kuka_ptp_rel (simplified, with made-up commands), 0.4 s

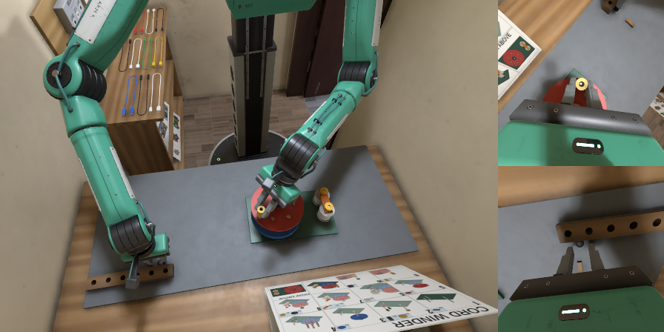R joints 44 46 -70 60 -111 62 15, 602 -467 49, 0 0 -100, -3 -100 0, 29. L joints 30 -1 -51 78 31 -68 -16, 571 -146 154, 21 -45 -87, -91 -42 0, 20. Torso joints 846. Base. Camera 872 -260 851, -54 14 -83, 24 97 0

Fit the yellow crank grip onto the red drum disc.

R: PTP_REL {A1 0.00, A2 0.03, A3 -0.01, A4 0.08, A5 -0.03, A6 0.01, A7 0.06}
L: PTP_REL {A1 0.39, A2 -0.58, A3 -0.69, A4 -1.65, A5 -0.74, A6 -0.65, A7 0.26}
L: GRIP(0.2)
